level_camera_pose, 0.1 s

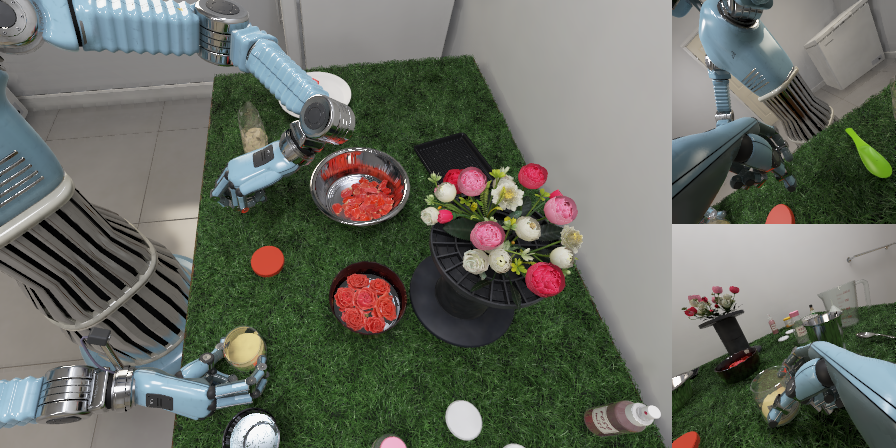R -177 667 162, 40 50 77, 88 0 -47, 58, tips 16 53 128, 26 129 127, 6 127 128, -10 65 58, -22 63 51. L -179 601 446, 0 100 -1, 98 0 19, 27, tips 16 -67 126, 25 -111 127, 7 -111 127, -10 -63 72, -21 -61 63. Camera 701, -1 84 54, 100 2 0
R456667290540550577588500453058t500500500i500500500m500500500r500500500l500500500 L455650362500600499598500519027t500500500i500500500m500500500r500500500l500500500

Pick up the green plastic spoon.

R456667290540550577588500453043t501512499i499488500m500490499l501500500 L454650365500600499600500504028t500499499l501500500
